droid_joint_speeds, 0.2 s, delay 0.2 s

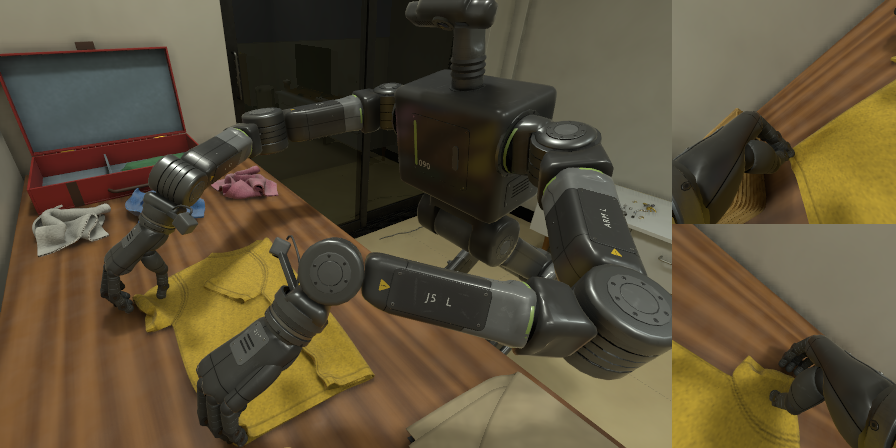R joints 95 16 -85 58 -123 63 -132, 728 -90 28, 0 0 -100, 100 0 0, 38, tips 15 20 124, 21 74 126, 4 73 126, -12 74 122, -27 76 109. L joints 82 43 -67 90 45 -65 45, 672 219 49, 15 -1 -99, -99 5 -15, 0, tips 13 -49 122, 22 -46 124, 5 -52 127, -13 -47 121, -27 -49 109. Torso joints 168. Base. Camera 713 511 471, -47 -72 -51, -84 55 0

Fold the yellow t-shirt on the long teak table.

[-0.04, 0.00, -0.02, 0.00, -0.03, -0.04, 0.02, 0.60, 0.000, 0.000, 0.000, 0.000, 0.000, 0.000, 0.000, 0.000, 0.000, 0.000, 0.000, 0.000, 0.000, 0.000, 0.000, 0.00, 0.00, 0.00, 0.00, 0.00, 0.00, 0.00, 1.00, 0.000, 0.000, 0.000, 0.000, 0.000, 0.000, 0.000, 0.000, 0.000, 0.000, 0.000, 0.000, 0.000, 0.000, 0.000, 0.000, 0.000, 0.000, 0.00]
